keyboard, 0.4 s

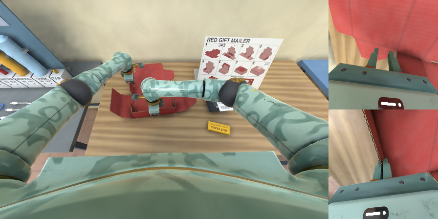R -52 554 280, 0 100 1, -11 -1 99, 3. L -215 568 528, -3 96 27, 9 27 -96, 28. Base. Camera 609, 0 88 47, 100 0 0

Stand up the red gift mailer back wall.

R> q2 x3 L> a10 r1 s1 q2
